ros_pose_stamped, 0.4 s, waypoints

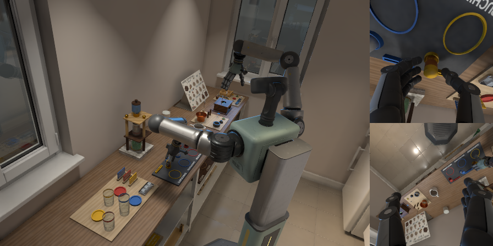R 525 -194 562, 0 0 -100, 0 100 0, 126, tips 0 -75 145, 23 74 147, 0 74 147, -23 74 147. L 543 230 67, 18 18 -97, -76 65 -1, 42, tips 0 30 145, 23 -28 146, 0 -29 147, -23 -28 146. Base. Camera -645 906 1198, 72 -47 -52, -50 -86 9
right_pose: {position: {x: 0.5248, y: -0.1942, z: 0.5618}, orientation: {x: 0.000, y: -1.000, z: 0.001, w: 0.001}}
right_gripper: {position: 0.1261}
right_thumb: {thumb_x: 0.0000, thumb_y: -0.0753, thumb_z: 0.1451}
right_index: {index_x: 0.0230, index_y: 0.0736, index_z: 0.1467}
right_middle: {middle_x: 0.0000, middle_y: 0.0736, middle_z: 0.1467}
right_ring: {ring_x: -0.0230, ring_y: 0.0736, ring_z: 0.1467}
left_pose: {position: {x: 0.5435, y: 0.2297, z: 0.0671}, orientation: {x: -0.416, y: 0.900, z: 0.047, w: 0.119}}
left_gripper: {position: 0.0419}
left_thumb: {thumb_x: 0.0000, thumb_y: 0.0301, thumb_z: 0.1451}
left_index: {index_x: 0.0230, index_y: -0.0277, index_z: 0.1462}
left_middle: {middle_x: 0.0000, middle_y: -0.0294, middle_z: 0.1466}
left_ring: {ring_x: -0.0230, ring_y: -0.0281, ring_z: 0.1462}
base: {forward: 0.0000, left: 0.0000, turn_left: 0.000}

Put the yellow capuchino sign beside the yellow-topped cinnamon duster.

left_pose: {position: {x: 0.5434, y: 0.2314, z: 0.0751}, orientation: {x: -0.410, y: 0.903, z: 0.046, w: 0.119}}
left_gripper: {position: 0.0423}
left_thumb: {thumb_x: 0.0000, thumb_y: 0.0309, thumb_z: 0.1450}
left_index: {index_x: 0.0230, index_y: -0.0281, index_z: 0.1462}
left_middle: {middle_x: 0.0000, middle_y: -0.0290, middle_z: 0.1464}
left_ring: {ring_x: -0.0230, ring_y: -0.0283, ring_z: 0.1461}
base: {forward: 0.0001, left: 0.0000, turn_left: 0.000}
